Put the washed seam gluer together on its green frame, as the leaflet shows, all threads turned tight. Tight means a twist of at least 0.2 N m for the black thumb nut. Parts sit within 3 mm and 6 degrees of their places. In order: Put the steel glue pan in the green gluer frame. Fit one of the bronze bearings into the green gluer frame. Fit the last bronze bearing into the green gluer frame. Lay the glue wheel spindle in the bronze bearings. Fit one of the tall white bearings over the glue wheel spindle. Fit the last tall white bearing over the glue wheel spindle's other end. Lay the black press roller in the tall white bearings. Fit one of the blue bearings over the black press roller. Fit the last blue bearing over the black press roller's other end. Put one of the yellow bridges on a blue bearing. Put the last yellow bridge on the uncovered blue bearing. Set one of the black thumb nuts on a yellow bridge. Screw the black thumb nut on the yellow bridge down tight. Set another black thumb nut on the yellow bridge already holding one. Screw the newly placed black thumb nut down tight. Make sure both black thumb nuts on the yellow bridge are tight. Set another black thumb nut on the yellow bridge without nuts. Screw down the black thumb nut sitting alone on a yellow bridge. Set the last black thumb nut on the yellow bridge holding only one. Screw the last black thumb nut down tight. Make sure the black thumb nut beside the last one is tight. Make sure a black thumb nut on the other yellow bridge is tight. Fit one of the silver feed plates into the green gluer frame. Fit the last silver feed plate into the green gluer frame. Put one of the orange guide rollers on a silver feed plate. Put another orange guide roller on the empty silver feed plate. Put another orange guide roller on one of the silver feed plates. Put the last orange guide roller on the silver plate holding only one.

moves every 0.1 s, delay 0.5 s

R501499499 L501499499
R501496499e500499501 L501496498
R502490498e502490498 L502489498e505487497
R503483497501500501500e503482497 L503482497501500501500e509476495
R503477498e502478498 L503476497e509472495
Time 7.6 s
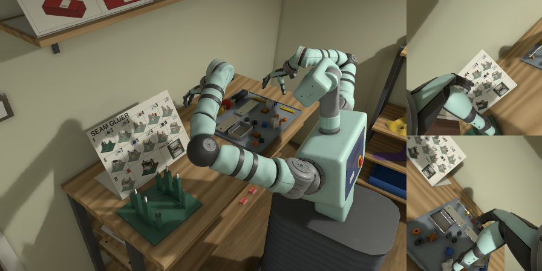C538 R579683572500600500418500557080t513490603i518589604m503590605e662660592 L496664506500600500582500443081t513510603i518411604m503410605e500647424

R502473498e499476499 L503473497e510470497
R501472498e497478500 L501473499e509472499
R499474500e498479500 L499475500e508475500
R499479501e499481499 L499480500e506478499
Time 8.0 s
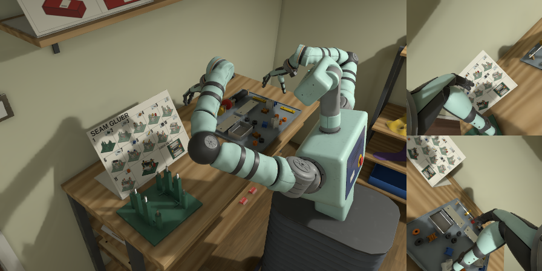C538 R579679572500600500418500557080t513490603i518589604m503590605e664656590 L496660506500600500582500443081t513510603i518411604m503410605e503641422

R500481499e500482499 L500482499e505479499
R501479498e500480499 L500479499e506478499
R501479498e500479498 L501478499e505478500
R500479499e500479499 L501479498e505479500
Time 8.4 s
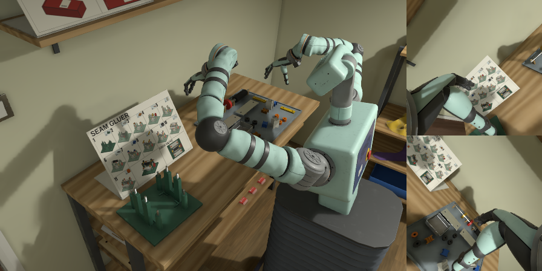C538 R580667572500600501418499557080t513490603i518589604m503590605e664645589 L497648505499600500582501443081t513510603i518411604m503410605e507628421

R500479500e499479499 L499480499e505479500
R499479500500500500500e499479499 L499480500500500500500e505479501
R499481499e499479499 L499481500e504479501
R500485499e501480499 L499486500e503481500
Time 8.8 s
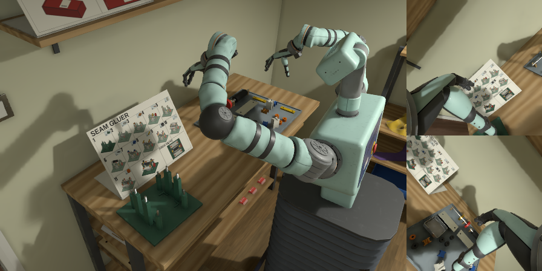C538 R580658572500600501418499557080t513490603i518589604m503590605e664636588 L496639506499600500582501443081t513510603i518411604m503410605e510618420

R500491499500500500500e501485499 L500491499e502487500
R500497499 L500497499500500500500
hold
R500497500500500500500 L500498499
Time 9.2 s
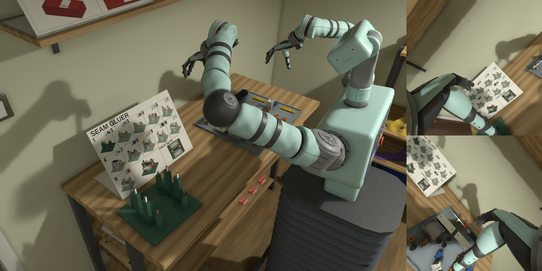C538 R579651572500600500418500557080t513490603i518589604m503590605e665628588 L496632506500600500582500443081t513510603i518411604m503410605e511610420

hold
hold
L502497490500499500500
L503498481500498500500
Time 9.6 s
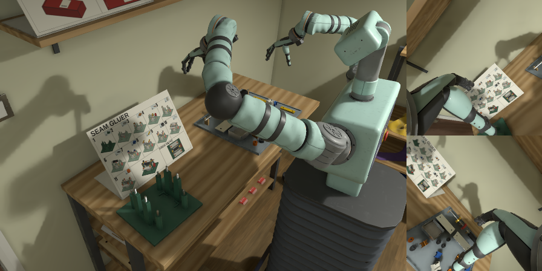C538 R579648572500600500418500557080t513490603i518589604m503590605e665622587 L496630506500600500582500443081t513510603i518411604m503410605e512605420

L503498471500497500500
L502498462500495499500
L503498454500494499500
L504498449500494500500
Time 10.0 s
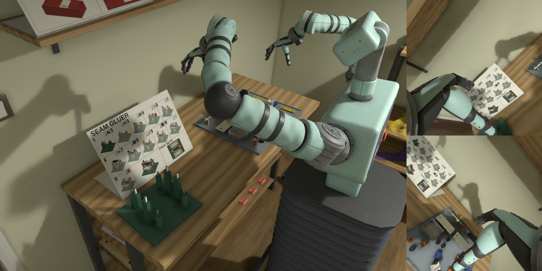C538 R579648572500600500418500557080t513490603i518589604m503590605e665622587 L496629505500600500583500444081t513510603i518411604m503410605e512604419

L505498446500494500500
L505498446499493499500
L504498446499493499500
R501499499 L504498446500493500500
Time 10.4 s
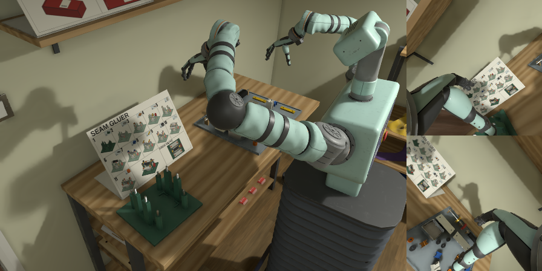C538 R579648572500600500418500557080t513490603i518589604m503590605e665622587 L497630489500600500586500450081t513510603i518411604m503410605e515604404

L504498446499493500500
L504498446499493499500
L504498449499494499500
L504498454499494500500
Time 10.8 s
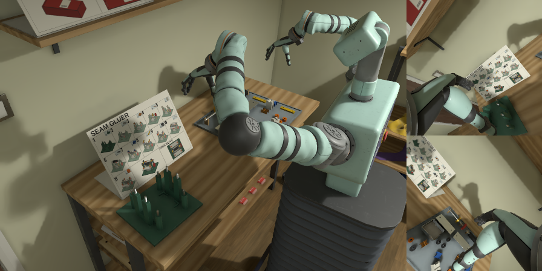C538 R579648572500600500418500557080t513490603i518589604m503590605e665622587 L498630466500600501591500458081t513510603i518411604m503410605e522607384

L504498461499495500500
L503498468500496500500
L502498477500497500500
L502498485499498500500
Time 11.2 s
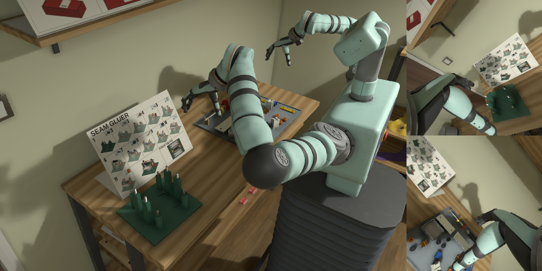C538 R579648572500600500418500557080t513490603i518589604m503590605e665622587 L500630443500600501595500468081t513510603i518411604m503410605e534613366

L502498492
hold
hold
hold
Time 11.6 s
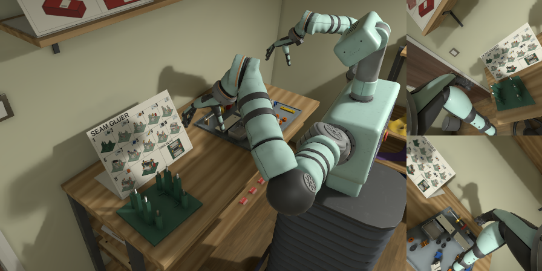C538 R579648572500600500418500557080t513490603i518589604m503590605e665622587 L501630428500600501597500474081t513510603i518411604m503410605e544618357

hold
hold
L502497499
L502497499
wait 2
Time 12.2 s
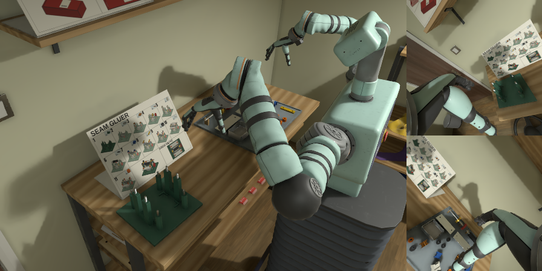C538 R579648572500600500418500557080t513490603i518589604m503590605e665622587 L501629426500600500597500475081t513510603i518411604m503410605e545619357

hold
R500499499500499500500
R497500498501497500500
R494502495501495501500e492510505
R490505493501492502500e486518507
R486507492502490503500e483525509
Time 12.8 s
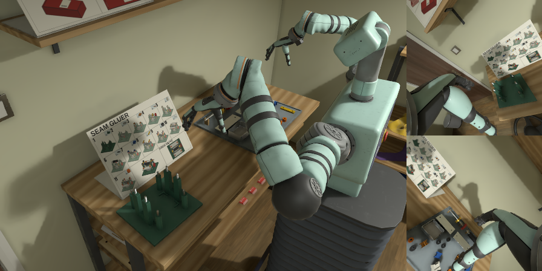C538 R579648572500600500418500557080t513490603i518589604m503590605e665622587 L501629426500600500597500475081t513510603i518411604m503410605e545618357

R484509492501488505500e481533509
R484510493500488507500e483542507
R486511496499490509500e485551504
R490512502497493512500e489561498
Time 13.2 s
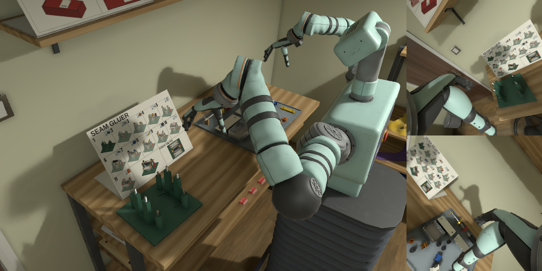C538 R576650570499600501413498550080t513490603i518589604m503590605e661627589 L501629426500600500597500475081t513510603i518411604m503410605e545618357

R496514512495497513500e497570491
R505518524494503513500e506575482
R517524537494510513500e514576471
R532533548494518510500e524574461
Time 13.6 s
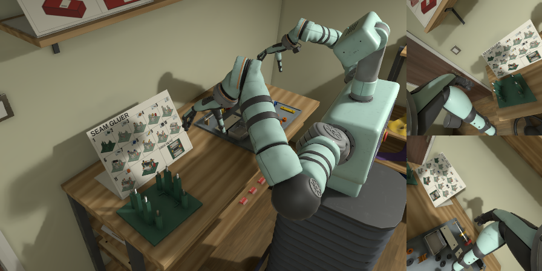C538 R568655567489599501407489534080t513490603i518589604m503590605e654645592 L501629426500600500597500475081t513510603i518411604m503410605e545619357

R550543555494524506500e532567451
R569552556495528502500e538558441
R588559551495532496500e541547435
R603562539495533491500e540534432
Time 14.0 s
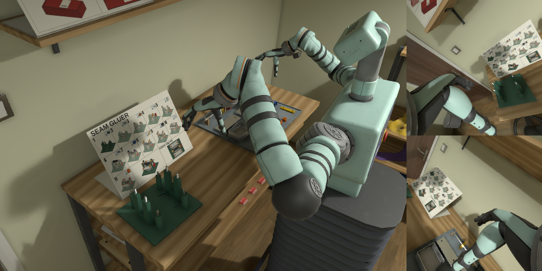C538 R569663577469595493412474539080t513490603i518589604m503590605e656677584 L501629426500600500597500475081t513510603i518411604m503410605e545618357

R612560524495532487500e538523431
R614552508495530484500e534512435
R608542494495527483500e528504442
R595531486495523484500e522500450
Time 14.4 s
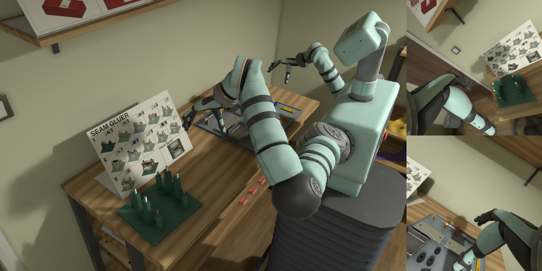C538 R598686602463593498437476574080t513490603i518589604m503590605e673704559 L501629426500600500597500475081t513510603i518411604m503410605e545619357

R577520483496518486500e516497461
R555512484497513489500e510496473
R531506490498507493500e506498485
R510501497e502499496
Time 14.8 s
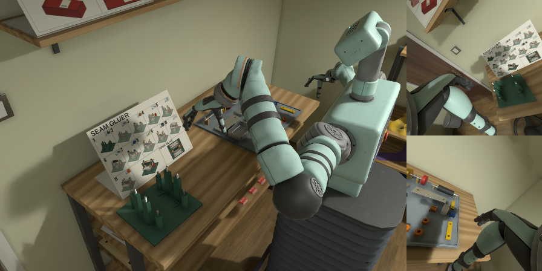C538 R648710607483599503473492596080t513490603i518589604m503590605e688710529 L502629426500600500597500475081t513510603i518411604m503410605e545618357

hold
hold
hold
hold
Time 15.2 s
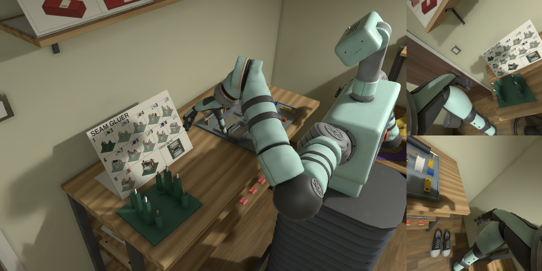C538 R675716600499600501493499600080t513490603i518589604m503590605e693709516 L502629426500600500597500475081t513510603i518411604m503410605e545619357

R500499500
B500500502
B501501509
B502503519
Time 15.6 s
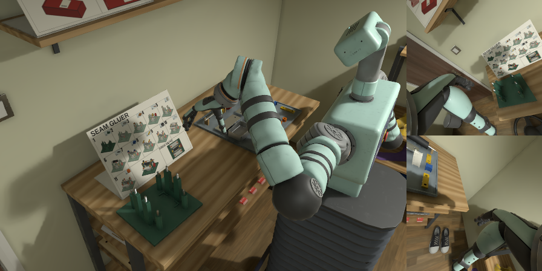C538 R675716600500600500493500600080t513490603i518589604m503590605e693709516 L502629426500600500597500475081t513510603i518411604m503410605e545619357

B502505530
B502507540
B503508550
B504509558
B505510564
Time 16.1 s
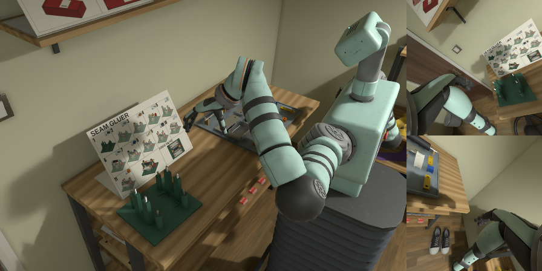C538 R671717602500600500490500599080t513490603i518589604m503590605e691709518 L502629423500600500597500477081t513510603i518411604m503410605e547619354

B505511569
B505512573
B505512576
R500498499500501500500 B504512577
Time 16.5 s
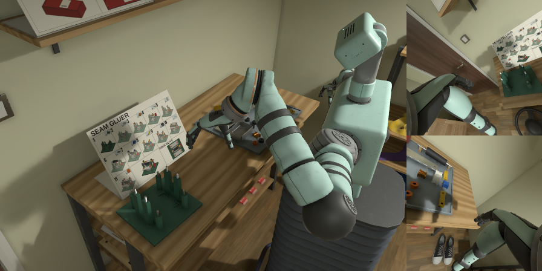C538 R646716605500600500475500597080t513490603i518589604m503590605e679709525 L506629403500600500600500492081t513510603i518411604m503410605e561619342

B504512576
R501499500500500500500 B505512574
B505511570
B504510564
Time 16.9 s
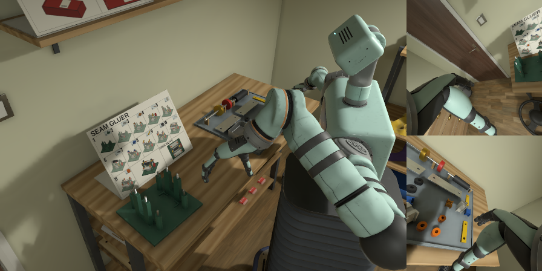C538 R609717604500600500454500589080t513490603i518589604m503590605e658709533 L518629375500600500599500515081t513510603i518411604m503410605e585619328

B504509558
B504508551
B503507542
L500498501 B502505532
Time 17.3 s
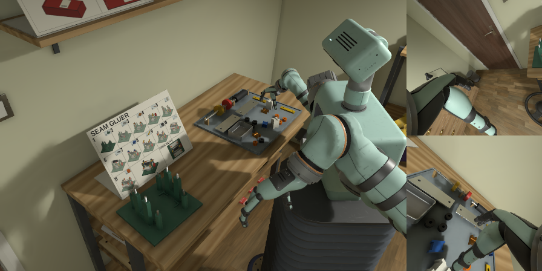C538 R576716595500600500437500578080t513490603i518589604m503590605e642709536 L534629353500600500594500535081t513510603i518411604m503410605e605619321

B501503521
B501502510
hold
hold
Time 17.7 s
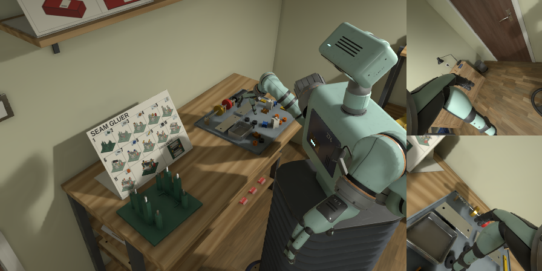C538 R548716581500600500424500565080t513490603i518589604m503590605e621709535 L551629335500600500586500551081t513510603i518411604m503410605e631619318

hold
hold
hold
R500492500
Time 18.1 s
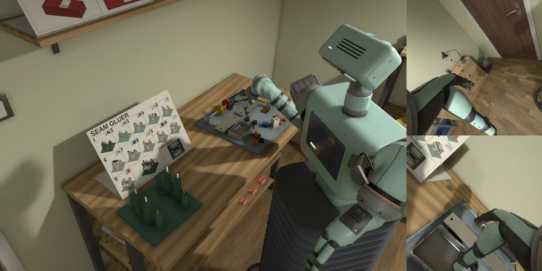C538 R543716578500600500421500562080t513490603i518589604m503590605e617709535 L556629332500600500584500555081t513510603i518411604m503410605e636619318

R500487499
R502495497
R504507494
R505520492500499500500
R505529492e516502481
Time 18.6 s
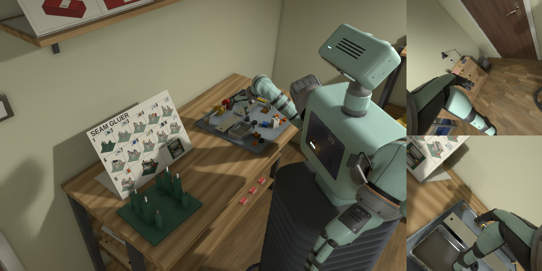C538 R543716578500600500422500562080t513490603i518589604m503590605e617709535 L556629332500600500584500555081t513510603i518411604m503410605e636618318

R504529494e520495489
R503524496e517494494
R502517498e511495497
R501512500e507496499
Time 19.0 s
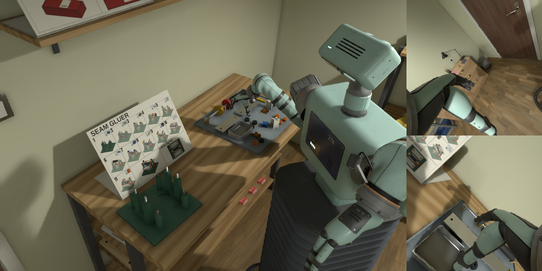C538 R544717576500600500421500562080t513490603i518589604m503590605e619710531 L556629332500600500584500555081t513510603i518411604m503410605e636618318

hold
R499501500
hold
hold
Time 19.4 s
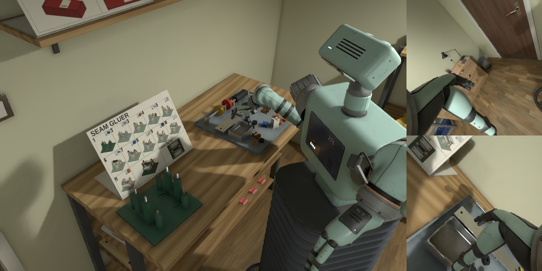C538 R546728574500600500421500561080t513490603i518589604m503590605e626708528 L556629332500600500584500555081t513510603i518411604m503410605e636619318

hold
hold
hold
R500498501
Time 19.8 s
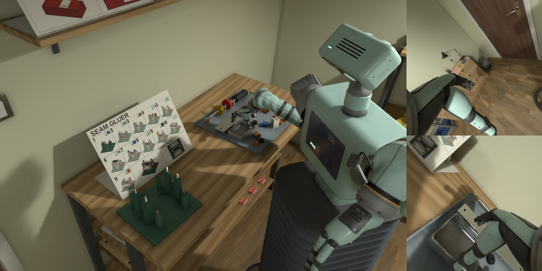C538 R546731573500600500421500561080t513490603i518589604m503590605e627707528 L556629332500600500584500555081t513510603i518411604m503410605e636618318

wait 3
R500503500500499500500e503497502
R500507500500498500500e506495503
R500510500e505496502
R499511499e504497501
R500509500e504496502
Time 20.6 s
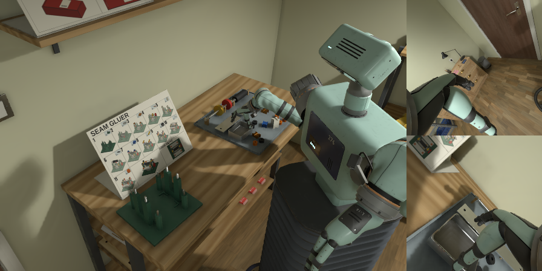C538 R546731574500600500421500561080t513490603i518589604m503590605e627707528 L556629332500600500584500555081t513510603i518411604m503410605e636618318

R500506500e504496503
R499503500
hold
hold
